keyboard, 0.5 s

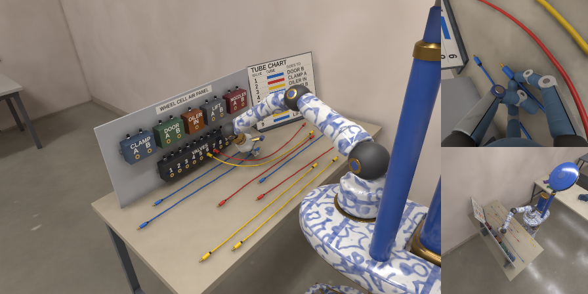R 95 793 1273, 43 75 51, -49 66 -56, 14, tips 0 28 101, 11 2 144, -6 0 141. Base. Camera 814, -5 51 86, 100 9 0

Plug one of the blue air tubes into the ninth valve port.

> d2 r47 s22 k1 q16 x14
